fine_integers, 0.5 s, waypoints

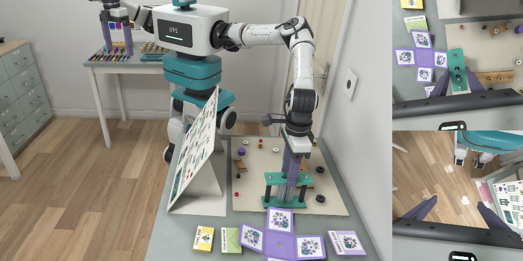R 355 -116 1166, 0 0 -100, 0 100 0, 128. L 373 677 926, 0 0 -100, -77 -64 0, 48. Base. Camera 1054 912 1539, -63 -56 -55, -65 76 -3
35481,-11637,116645,-4,31410,33,12800,37276,67707,92611,28449,-13290,-2,4789,0,0,0

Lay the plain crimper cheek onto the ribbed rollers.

35455,-11674,116652,-3,31408,38,12800,37272,67714,91688,28457,-13293,15,6289,0,0,-1
